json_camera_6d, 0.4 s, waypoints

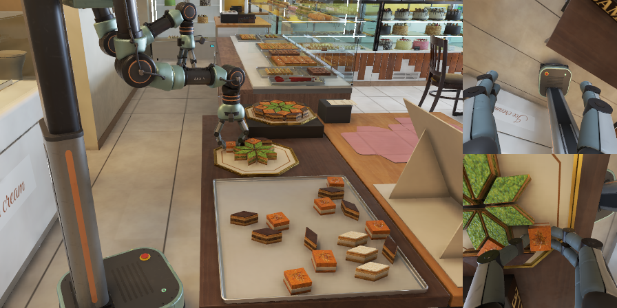R -2 -37 1346, -1 91 41, -100 2 -5, 29, tips 0 -23 144, 12 23 146, -12 23 146. L -183 -356 1641, -1 91 41, 50 36 -79, 126, tips 0 75 145, 12 -74 147, -12 -74 147. Base. Camera 546, 1 -91 -41
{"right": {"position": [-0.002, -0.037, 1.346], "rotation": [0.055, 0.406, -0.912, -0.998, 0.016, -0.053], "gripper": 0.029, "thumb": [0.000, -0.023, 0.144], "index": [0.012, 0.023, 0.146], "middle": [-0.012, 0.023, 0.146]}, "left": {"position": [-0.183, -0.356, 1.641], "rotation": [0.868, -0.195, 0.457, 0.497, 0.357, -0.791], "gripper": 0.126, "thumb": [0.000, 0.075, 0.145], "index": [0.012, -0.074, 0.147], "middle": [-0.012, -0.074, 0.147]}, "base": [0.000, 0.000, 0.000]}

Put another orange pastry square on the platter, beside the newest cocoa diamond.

{"right": {"position": [-0.001, -0.039, 1.346], "rotation": [0.055, 0.407, -0.912, -0.998, 0.018, -0.052], "gripper": 0.029, "thumb": [0.000, -0.025, 0.144], "index": [0.012, 0.024, 0.146], "middle": [-0.012, 0.024, 0.146]}, "left": {"position": [-0.183, -0.356, 1.641], "rotation": [0.868, -0.196, 0.457, 0.497, 0.357, -0.791], "gripper": 0.126, "thumb": [0.000, 0.075, 0.145], "index": [0.012, -0.074, 0.147], "middle": [-0.012, -0.074, 0.147]}, "base": [0.000, 0.000, 0.000]}
